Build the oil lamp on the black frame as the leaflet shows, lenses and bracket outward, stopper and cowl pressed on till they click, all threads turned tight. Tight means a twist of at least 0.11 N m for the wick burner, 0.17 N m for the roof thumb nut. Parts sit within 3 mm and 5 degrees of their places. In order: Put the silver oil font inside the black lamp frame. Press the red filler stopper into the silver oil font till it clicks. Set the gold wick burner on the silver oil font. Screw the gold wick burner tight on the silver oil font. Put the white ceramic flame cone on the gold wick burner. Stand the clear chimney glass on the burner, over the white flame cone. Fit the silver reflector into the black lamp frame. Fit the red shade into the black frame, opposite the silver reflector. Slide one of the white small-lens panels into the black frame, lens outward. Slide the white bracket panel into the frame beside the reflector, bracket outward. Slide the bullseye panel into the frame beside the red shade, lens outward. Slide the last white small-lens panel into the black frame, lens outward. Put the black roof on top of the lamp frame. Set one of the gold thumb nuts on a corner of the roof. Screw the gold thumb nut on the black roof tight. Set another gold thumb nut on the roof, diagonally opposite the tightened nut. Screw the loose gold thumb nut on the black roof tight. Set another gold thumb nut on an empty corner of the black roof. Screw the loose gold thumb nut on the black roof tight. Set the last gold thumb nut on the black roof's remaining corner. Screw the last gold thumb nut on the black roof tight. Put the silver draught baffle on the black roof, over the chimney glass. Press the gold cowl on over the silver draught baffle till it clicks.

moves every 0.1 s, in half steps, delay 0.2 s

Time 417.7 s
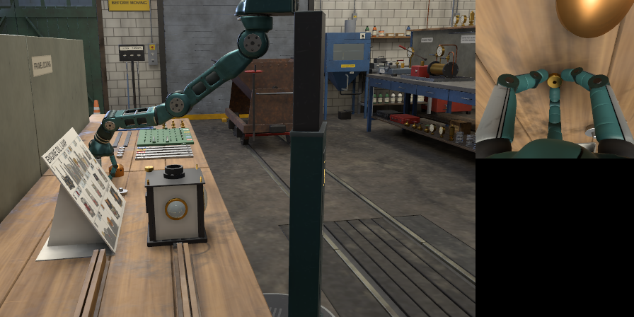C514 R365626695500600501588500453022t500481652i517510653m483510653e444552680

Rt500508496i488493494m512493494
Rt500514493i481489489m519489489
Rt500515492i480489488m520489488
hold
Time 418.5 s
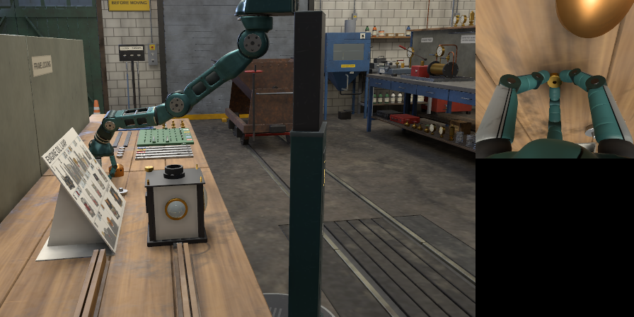C514 R365626695500600501588500453018t500482651i515509652m485509652e445552680

R500458500e500460500
R502448501e504464500
R502450501e504464500
R500456500e500460500
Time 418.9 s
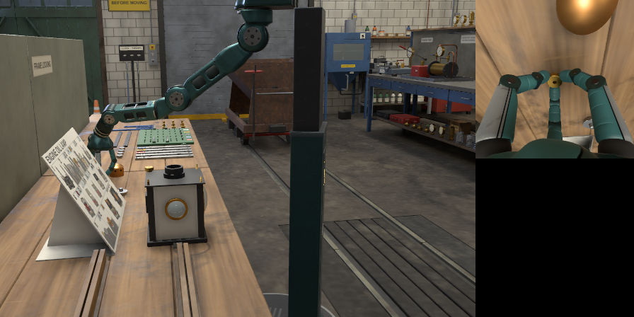C514 R365617695500600501588500453018t500482651i515509652m485509652e445545680

R500458500e500460500
R500460500e500460500
R500462500e500458500
R500462500e498458499
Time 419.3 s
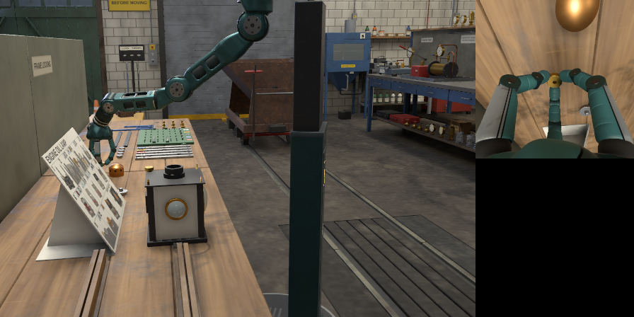C514 R365608695500600501588500453018t500482651i515509652m485509652e445537680

R500460500e500460500
R500458500e500460500
R500464500e497458501
R500478500e496458500
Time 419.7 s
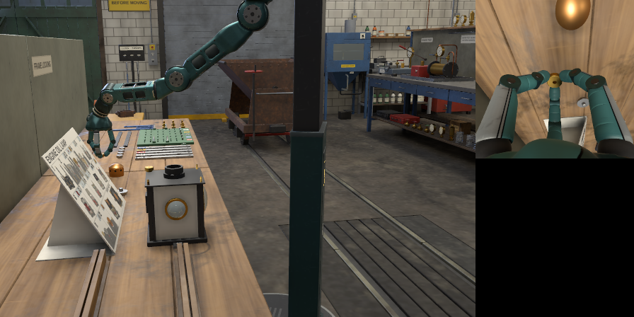C514 R365599695500600501588500453018t500482651i515509652m485509652e445527680

R500492500
hold
hold
hold
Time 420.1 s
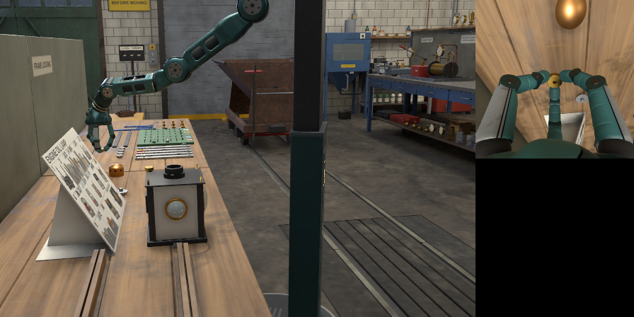C514 R365596695500600501588500453018t500482651i515509652m485509652e444522680

hold
R518490475500496500500
R536480448500490500500
R551474429500486500500
R563468412500482500500
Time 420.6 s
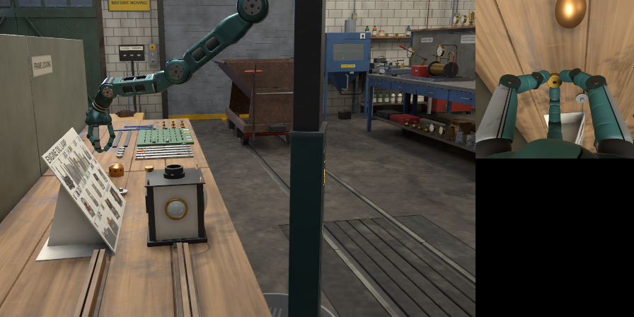C514 R367595692500600501589500454018t500482651i515509652m485509652e450529678

R570466402498478499500
R572466398499476497500
R571468400499474497500
R571468400499472497500
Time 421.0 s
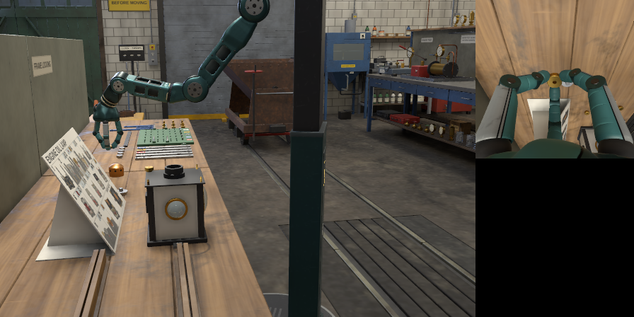C514 R384587670499600500595501470018t500482651i515509652m485509652e466542670

R572470396499472497500
R572472396501470498500
R574472397501468498500
R574474397499468497500
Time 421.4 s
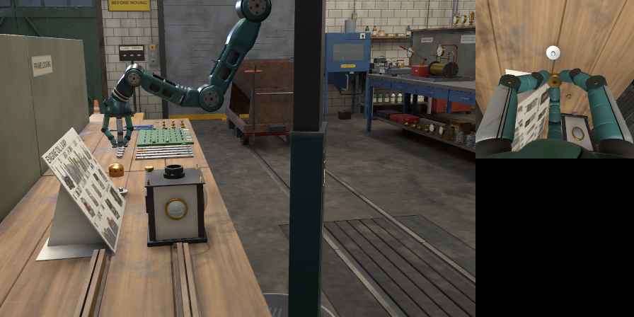C514 R398581651499600501599501488018t500482651i515509652m485509652e477547664

R572476396499466497500
R572478396499464497500
R572480396499464497500
R573482395499464497500
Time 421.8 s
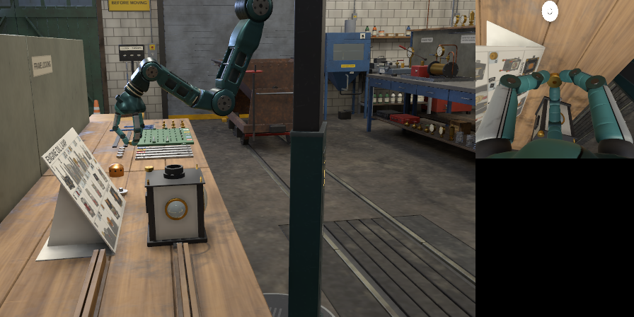C514 R414576629499600501599501513018t500482651i515509652m485509652e484549658

R575484395498464499500
R572486396498464499500
R572490396499464497500
R572490396499464497500
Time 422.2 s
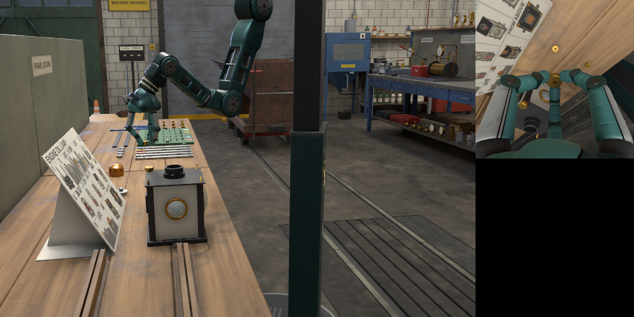C514 R432572604499600500591501542018t500482651i515509652m485509652e489549651

R572492396498464499500
R574494397498466499500
R574494397498468499500
R572496396498468499500
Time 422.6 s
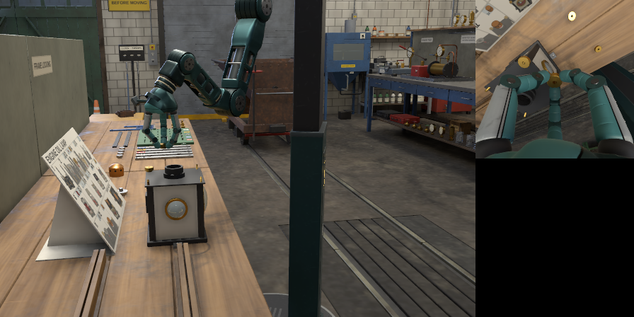C514 R447570584500600500578500563018t500482651i515509652m485509652e492546641

R572498396498470499500
R572500396498472499500
R565510408498476499500
R551524431498482499500
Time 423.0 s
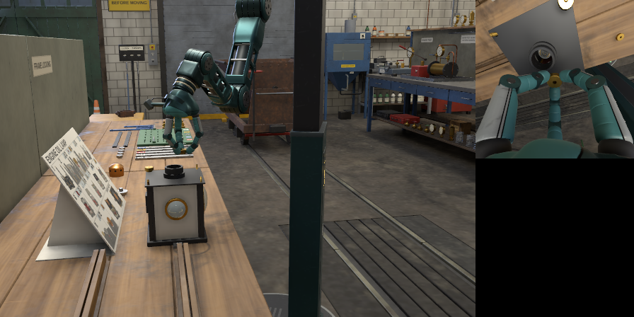C514 R464570562500600501561500579018t500482651i515509652m485509652e496541629

R532526457498488499500
R512514483
hold
hold
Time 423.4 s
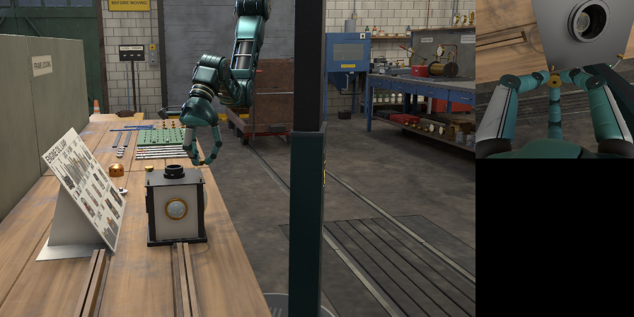C514 R474574548500600500551500586018t500482651i515509652m485509652e499538624

hold
R500500500
R500502500t500513494i481489488
R500512500
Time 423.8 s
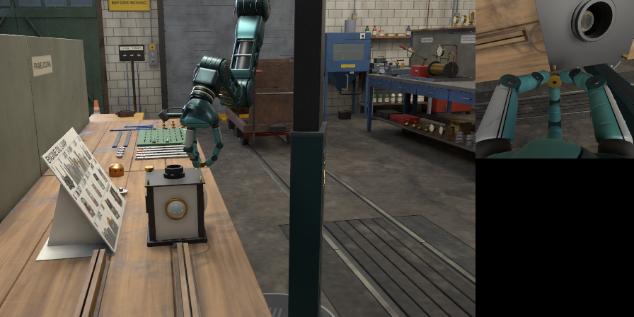C514 R473574549500600500551500586018t500482651i515509652m485509652e499538624

R500522500
R499526502
R499526502
R500524500
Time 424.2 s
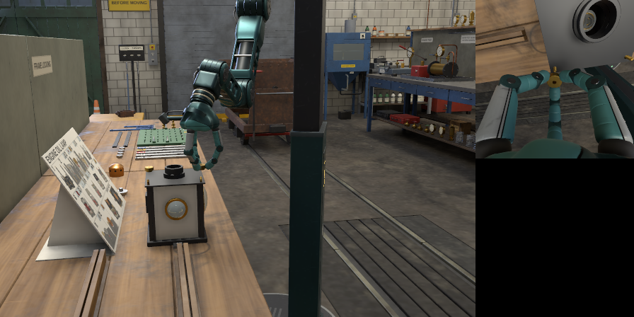C514 R474577548500600500551500586018t500482652i515508652m485509652e499539625

R500518500
R500510500
hold
Rt500511495i484490491m516490491
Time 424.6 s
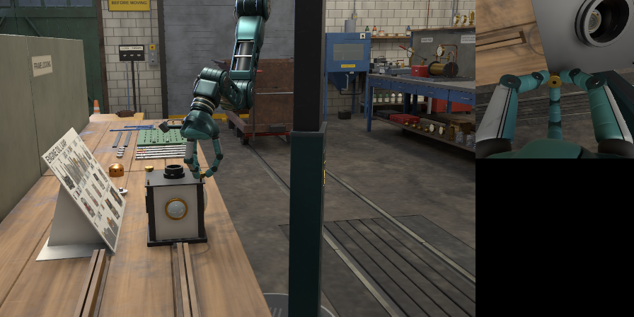C514 R473582549500600500551500586018t500482652i515508652m485509652e499540626

Rm516490491
Rm516490491
Rt500509496i487492492m513491492
R500500500i487492492m512491492
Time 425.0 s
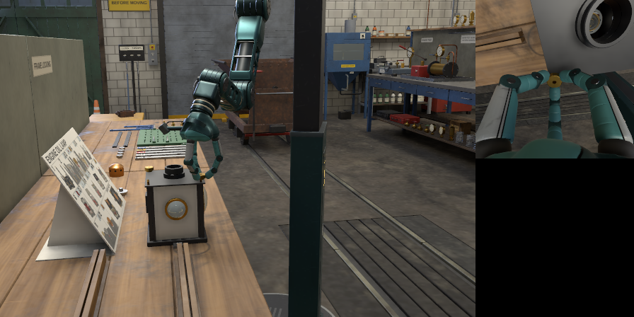C514 R473582549500600500551500586018t500482652i515509652m485509652e499540626

R500504500500504500500i487492492m512491492
R500506500500518500500i487492492m512491493
R501506498500534500500i487492493m512491493
R503504499500554500500i487492493m512491493
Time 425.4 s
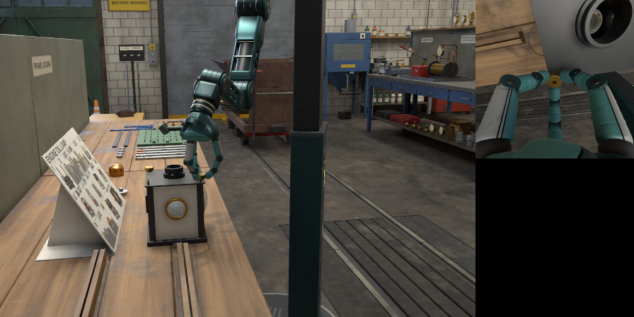C514 R473583549500600500556500583019t500482652i515509652m485509652e499540626

R503502499500576500500t500510496i486491492m513491493
R503502499502588501500t500512495i484490491m515490491
R503502499502594501500t500513494i482489489m517489490
R503502499500596500500t500514493i481488488m518488489
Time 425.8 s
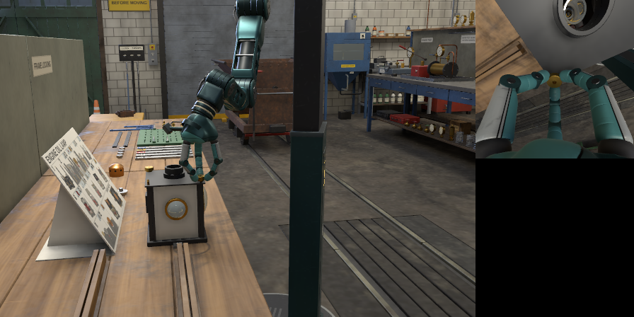C514 R473583549500600500586500552019t500482652i515509652m485509651e501536620

R501502498500596500500i481488488m518488489
R502502496502594501500i482488488m517488489
R502502496502594501500i482488488m517488489
R501500498500574500500i482488488m517488489
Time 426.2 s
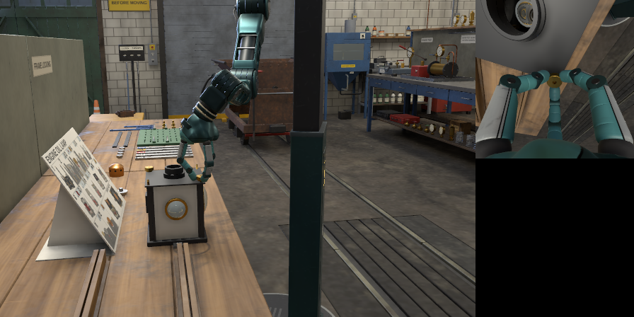C514 R473584548500600500597500474018t500482652i515509651m485509651e501525609

R501500498500536500500i482488489m517488490
R501500498501510498500i482488489m517488489
Ri482488489m517488490
Ri482488489m517488490
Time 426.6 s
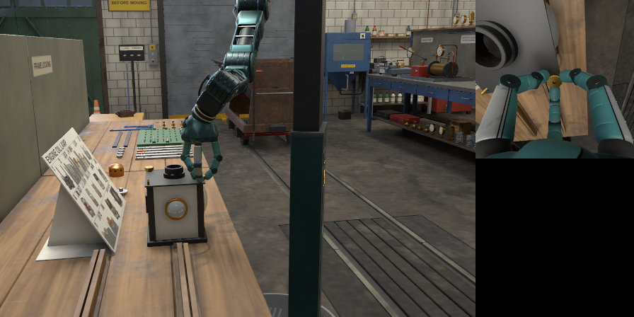C514 R473584548499600500583501444018t500482652i515509651m485509651e500516603

R501502498500498500500t500507497i491494495m509494495
R501502498500494500500t500499500i499500500m501500500
R501500498500488500500i501500500m499500500
R501500498500484500500t500499500i501501500m499501500
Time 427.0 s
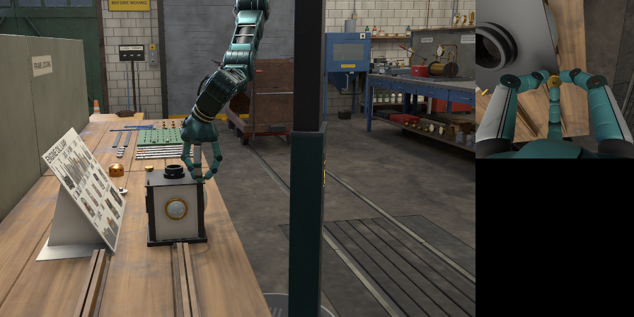C514 R473584548499600500584500445020t500481652i516509652m485509652e500516603

R498500499500462500500t500499500i501501500m498501500
R498500499500428500500t500498500i501501500
R499500502500404500500t500499499
R498498504500396500500i500500499
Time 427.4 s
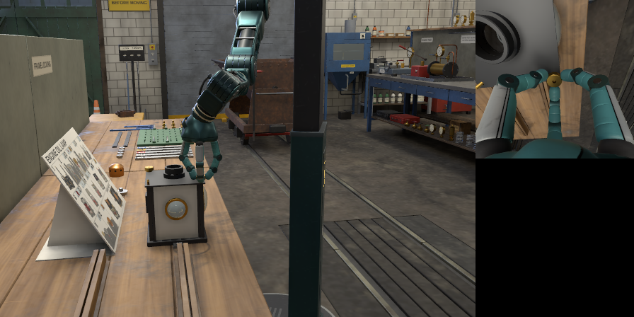C514 R473583548500600500594500466024t500479652i518510652m483510652e501524609

R497498503500394500500
R497500501500394500500
R497500501500396500500
R499500502500394500500
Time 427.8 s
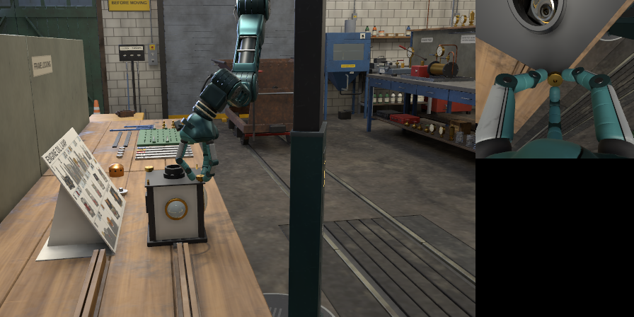C514 R473583548500600500586500551026t500478651i519511652m482510652e501536621

R499500502497418501500
R499500502497462501500m499500499
hold
Rt500500501m499500500
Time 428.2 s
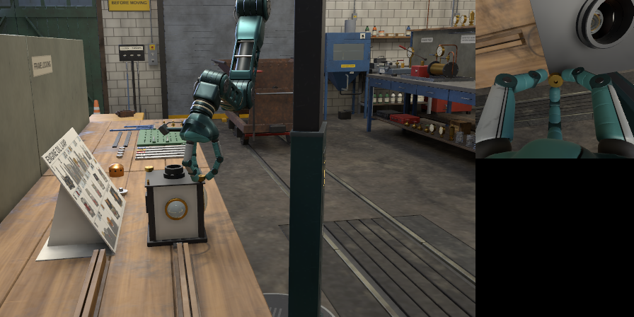C514 R473583548499600500545501589026t500478651i519511651m482510652e499540626

R500502500501500498500
Rt500499501i501501501
Rm499501501
R500500500500502500500t500504500i498499501m503498501
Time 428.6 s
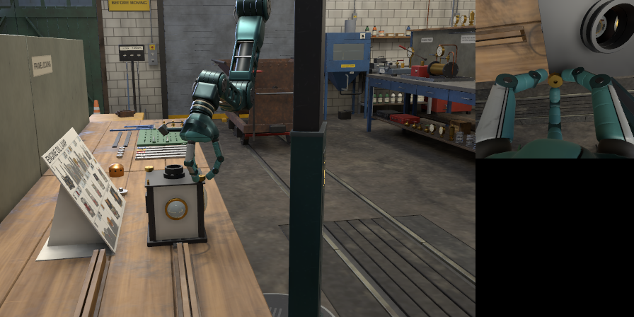C514 R473583548500600500544500590027t500478652i519511651m481511652e498540626

R500500500500506500500i497498500
R500500500500510500500t500501499i498499499m502499499
R500500500500516500500t500505497i492496496m507496496
R500500500500538500500t500510496i486492493m514492493
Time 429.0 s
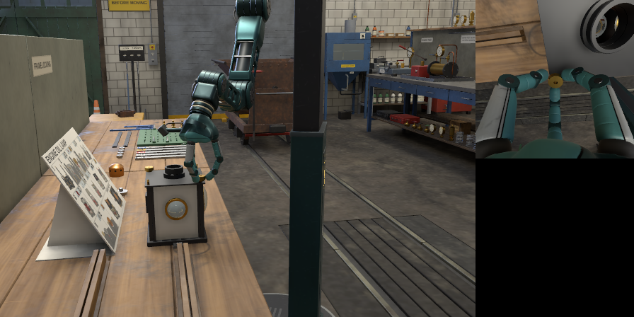C514 R473583548500600500547500588023t500481652i518510652m482510653e499540626

R500500500502572501500t500513494i483490490m518490490
R500498500502596501500t500511495i484491491
R501498498500604500500t500512495i483490491
R501498498499604502500m517490490
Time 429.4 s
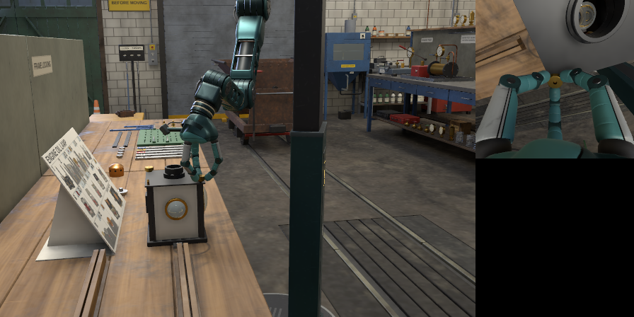C514 R473584548500600501578499563019t500483651i515509651m484509652e501537621

R501498498499604502500
R501498498500606500500
R502498496500606500500
R499498497502580501500
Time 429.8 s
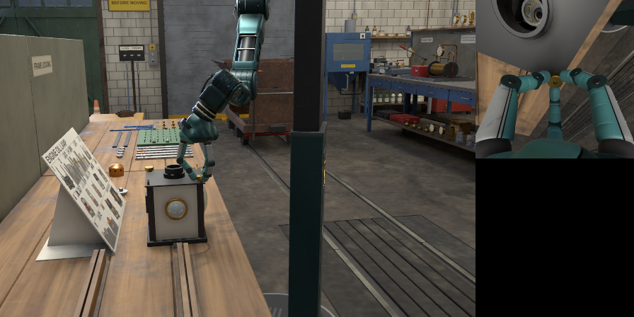C514 R473583549500600500598500479018t500483651i515509651m484509651e501526610

R499498497500538500500
hold
hold
R499498497501496498500t500509496i487493493m513493494
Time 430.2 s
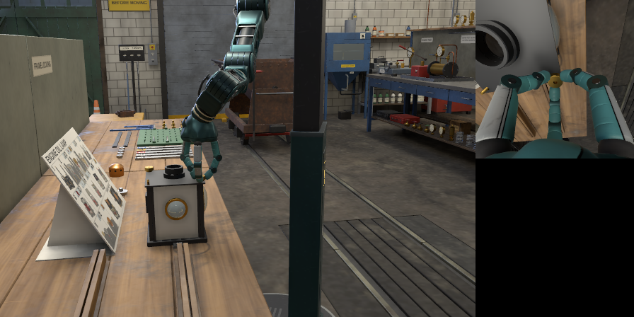C514 R473583549499600500583501445018t500483651i516509652m484509651e500517603

R499498497501492498500t500503499i495497498m504497498
R501498498499486497500t500499500i501500500m499500500
R501498498498476499500t500499500
R501500498498444499500t500498500i501501500m499501500
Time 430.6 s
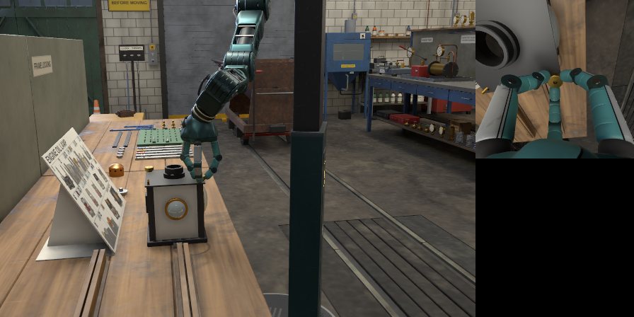C514 R473583549499600501585501448020t500483652i516510652m484509652e500518604

R501502498501412498500t500498499i501501499m498501499
R500502500500398500500m498501500
R499500502500394500500
R501500503500394500500
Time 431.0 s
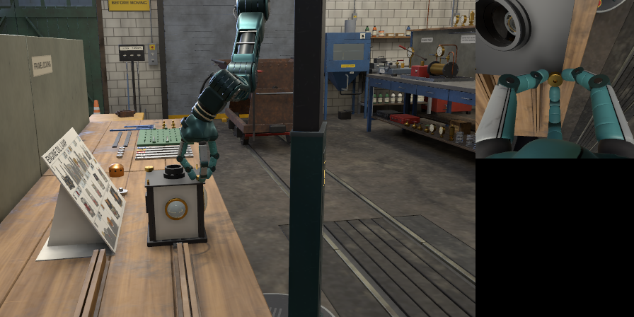C514 R473583548500600500600500504025t500480651i519511652m482510651e502530613

R499500502498396499500
R499502502498396499500t500498501i501500500
R499502502500404500500m499501500
R497500501500440500500t500498501i501501501
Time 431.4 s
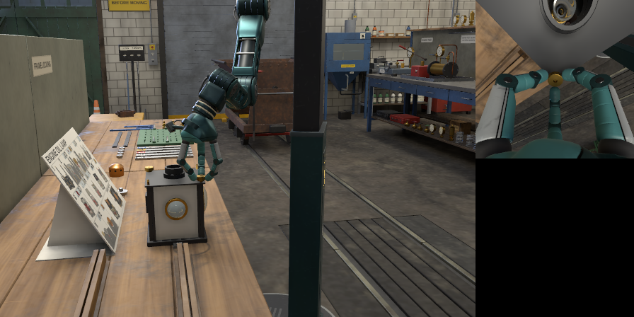C514 R473583548500600500573500568026t500479651i519511651m481511652e500539624

Rm498501501
R500500500498498499500
Rt500499500
R500500500500500500500
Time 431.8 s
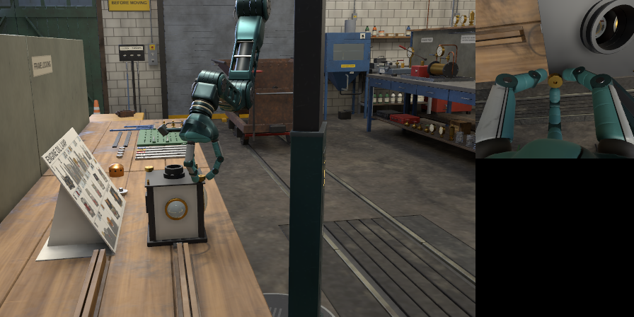C514 R473583548500600500544500590029t500477652i520512652m480512652e498540626

hold
Rt500502500i498499500m503498500
R500500500500504500500t500504500i496498500m505497500
R502500501500510500500i496498500
R501500503500514500500t500501500i498499499m502499499
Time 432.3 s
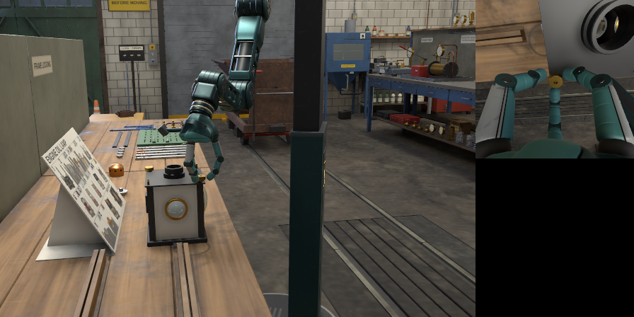C514 R473583548500600500545500589026t500478652i519511653m482511653e498540626

R499500502500522500500t500504498i493496496m507496496
R500500500502554501500t500509496i487492493m514492492
R500500500502586501500t500511495i485492492m516491491
R501500498500602500500t500508496i489493494m513492493
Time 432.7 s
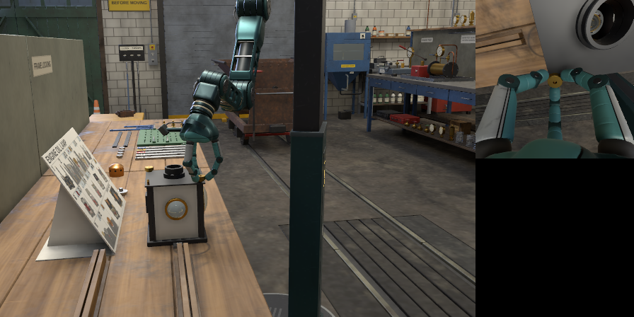C514 R473583549500600500559500581021t500481651i516509651m483510652e500539624

R501498498500604500500t500509496i487493493m515492492
R501498498499604502500t500510495i485492492m516491491
R501498498499606502500t500511494i484491491m517490490
R499498497500604500500t500511495
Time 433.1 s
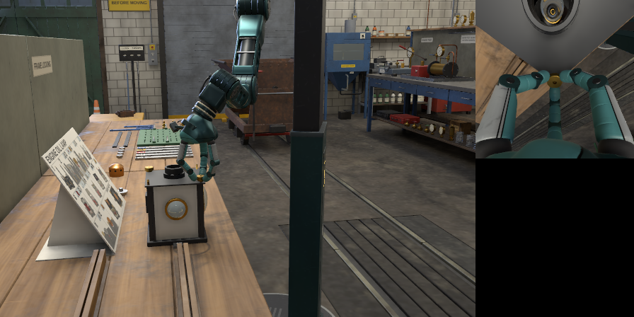C514 R473584549500600500598500519019t500482651i515509651m484509651e502531615

R499498497500598500500
R498496499502560501500
R498496499501520498500
R498498499501504498500
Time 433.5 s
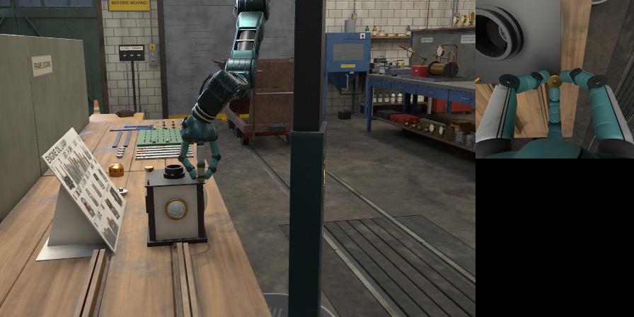C514 R473584548499600500586501448018t500482651i515509651m485509651e500517603

hold
hold
R498498499498496499500t500508496i488493493m513493493
R498498499498490499500t500503499i496498498m504497498
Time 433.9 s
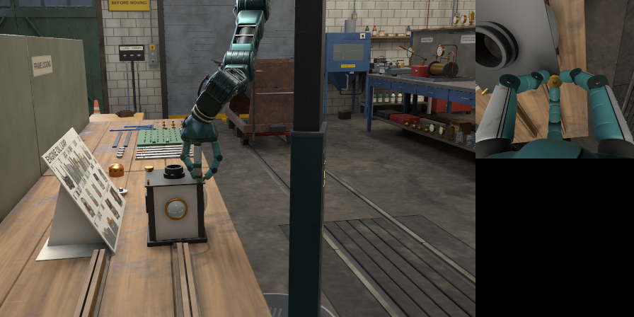C514 R473584548499600501583501445018t500482651i515509651m485509651e499516603

R498498499498486499500t500499500i501500500m499500500
R500498500501476498500t500499500m499501500
R500498500501444498500t500498500i501500500m499501500
R500500500501412498500
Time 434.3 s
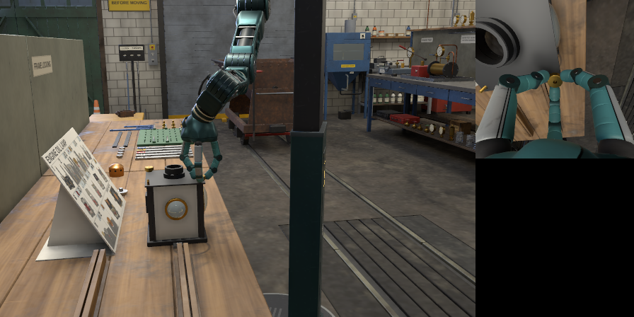C514 R473583548499600500589501454022t500481651i517510652m483510652e500519605

R502502501500398500500
R501502503498396499500
R499500502498396499500i499500499
R497500501500394500500
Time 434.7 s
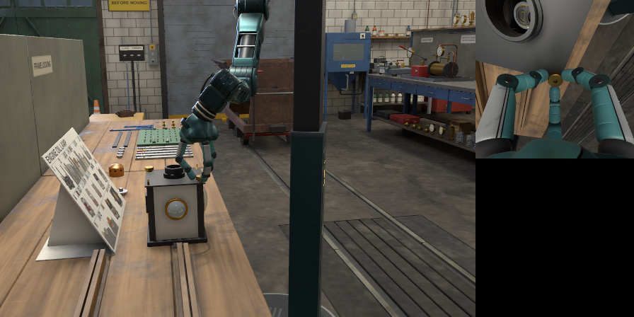C514 R473583548500600501599500514024t500479651i518510652m483510652e502533617

R497500501500394500500
R500500500498404499500
R500500500498440499500
hold
